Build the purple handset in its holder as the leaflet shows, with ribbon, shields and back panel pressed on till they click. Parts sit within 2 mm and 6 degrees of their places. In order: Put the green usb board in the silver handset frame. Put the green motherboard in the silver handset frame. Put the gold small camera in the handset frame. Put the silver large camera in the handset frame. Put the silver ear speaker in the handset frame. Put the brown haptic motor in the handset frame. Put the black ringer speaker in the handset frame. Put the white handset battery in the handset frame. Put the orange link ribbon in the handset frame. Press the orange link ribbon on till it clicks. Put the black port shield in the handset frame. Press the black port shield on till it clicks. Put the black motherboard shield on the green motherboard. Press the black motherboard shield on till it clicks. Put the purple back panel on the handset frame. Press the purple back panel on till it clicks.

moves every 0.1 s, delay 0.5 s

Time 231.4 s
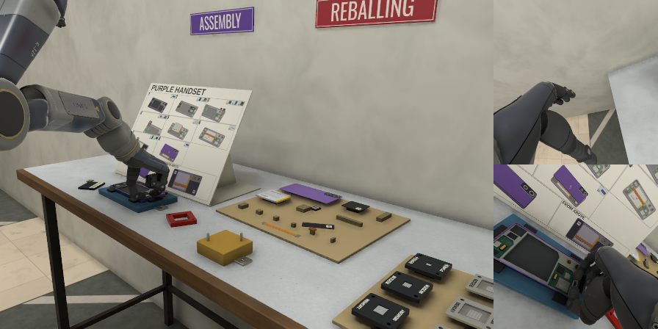C515 R443582470497600503572500570004t517532607i519559608m507545563r490543556l478542551e416519372 L348474565500600500460500408096t515512623i521394624m504394625r487393622l472396602e274465522

Rt500501499i500499499
Rt500499500i500501500
Rt500497500i500502500
Rt500495501i500504500
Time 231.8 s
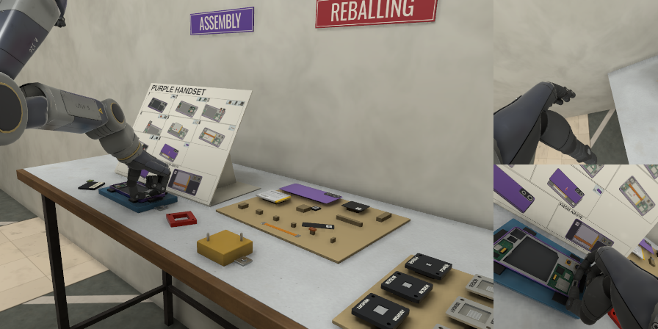C515 R443582470492599508572500570004t517532607i518559608m507545563r490543556l478542551e416518370 L348474565500600500460500408096t515512623i521394624m504394625r487393622l472396602e274465522

Rt500496500
hold
Rt500498500
hold
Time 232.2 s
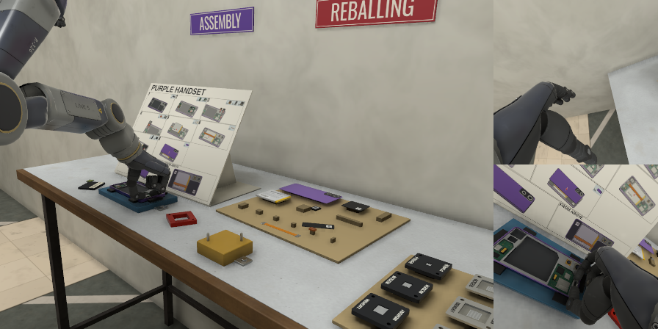C515 R443582470492599507572501570004t517532607i518559608m507545563r490543556l478542551e416518370 L348474565500600500460500408096t515512623i521394624m504394625r487393622l472396602e274465522

R500498499t500498501
R501496499
R502491498501500501500t500501500i500501500m500499502r500499502l500499501
R502486496502500502500m500499506r500500504l500498504
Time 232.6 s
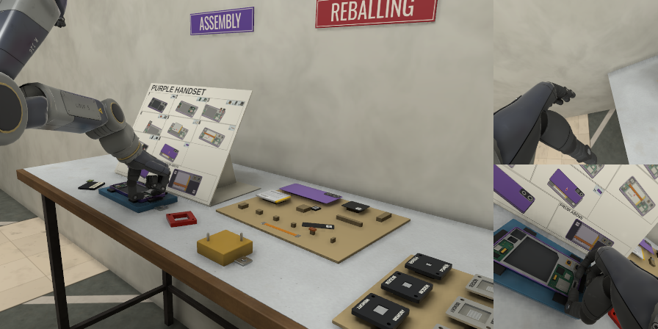C515 R443582470492599507572501570011t517528606i518563608m507545563r490543556l478542551e416518370 L348474565500600500460500408096t515512623i521394624m504394625r487393622l472396602e274465522

R503483495504500503500t500502499m500499509r500499503l501497504
R504483495504500503500m500499507r500498506l501499505
R503489497i499500500m499500506r500498505
R501496499501500501500r500499505l500500503
Rr500500502
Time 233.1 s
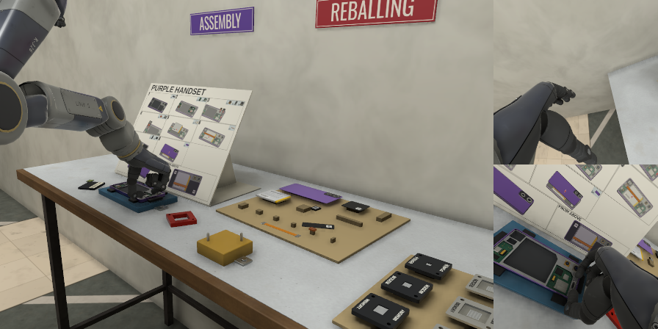C515 R443580469491599508572501570012t517527607i518563608m507544563r490543556l478542551e417517369 L348474565500600500460500408096t515512623i521394624m504394625r487393622l472396602e274465522

R500500499r500500502l500500502
hold
hold
Rl501500501
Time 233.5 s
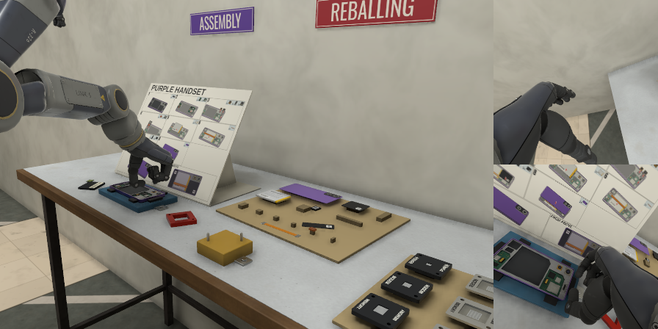C515 R445573468488599512572500570010t517529606i518564608m507543572r490540563l478539556e418514366 L348474565500600500460500408096t515512623i521394624m504394625r487393622l472396602e274465522

R500501498
hold
R500500499
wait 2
R497507502500498500500i500501500
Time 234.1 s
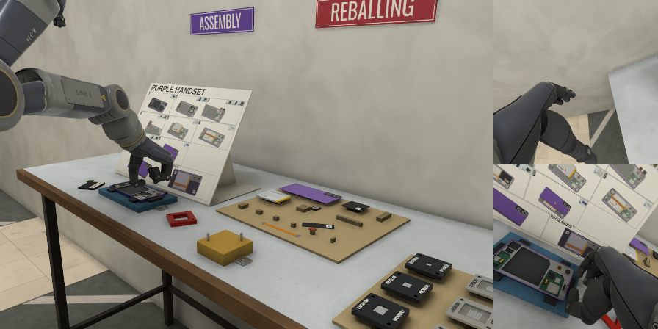C515 R445573468487598513572500570010t517529606i517564608m506543574r490540566l478539559e418514366 L348474565500600500460500408096t515512623i521394624m504394625r487393622l472396602e274465522

R495514504500496499500
R496514503
R499511500
R500508499
R500506498
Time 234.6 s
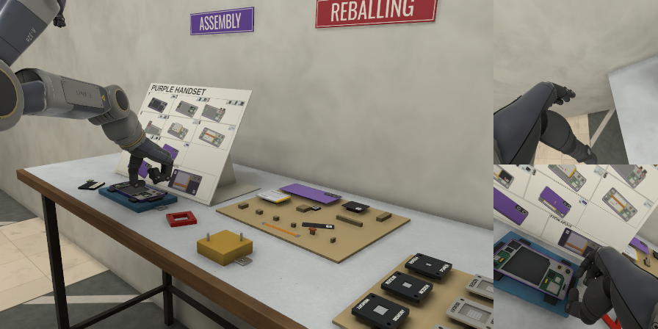C515 R445574468487598512572500570010t517529606i517564608m506543574r490540566l479539560e418513366 L348474565500600500460500408096t515512623i521394624m504394625r487393622l472396602e274465522

R500504499
R500503499
R500502499
R500502499e504500500
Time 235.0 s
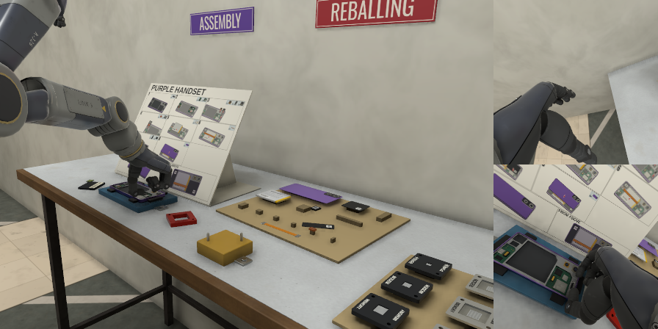C515 R443580469488599512569500572010t517529606i518565608m506543574r490540566l479539560e418515367 L348474565500600500460500408096t515512623i521394624m504394625r487393622l472396602e274465522

hold
Rt501500500
hold
Rt501499501
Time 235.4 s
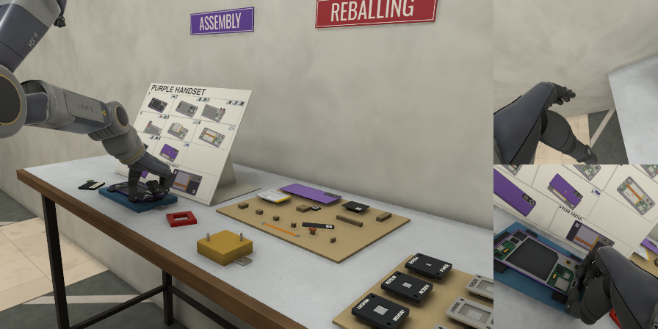C515 R443581469488599512569500572010t517529606i518565608m506543574r490540566l479539560e418515368 L348474565500600500460500408096t515512623i521394624m504394625r487393622l472396602e274465522

hold
Rt500499501
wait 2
R500501499t500503501i501495500
Rt500504501
Rt500504500i501494499
Rt500503500i500494500
Ri500495500
Rt500498499i500499499
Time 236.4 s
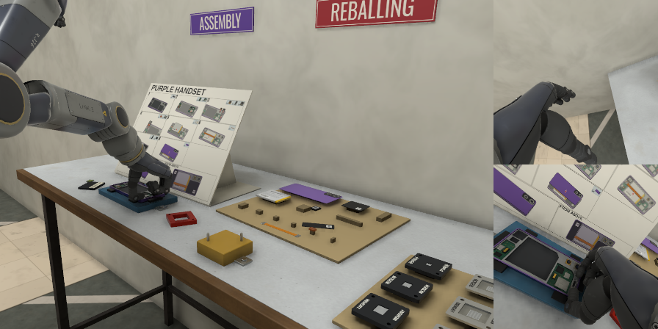C515 R443582469488599512569500572010t518529606i518565608m506543574r490540566l479539560e419515368 L348474565500600500460500408096t515512623i521394624m504394625r487393622l472396602e274465522

Rt500501498i500497497m500500499r500500499l500500499
Rt500504497i501495496m500500497r500500497l500500497
Rl501500497
Rt500505498i501493497m500500497r500500497
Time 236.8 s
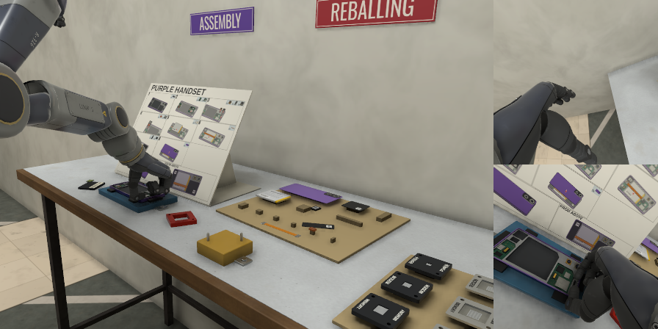C515 R443582469488599512569500572004t518533606i519560608m506543574r490540566l479539560e419515368 L348474565500600500460500408096t515512623i521394624m504394625r487393622l472396602e274465522

Rm500500497r500500497l501501498
Rm500500497l501500498
Rm500500497r500500497l500500498
R500500499m500500497r500500497l500500498
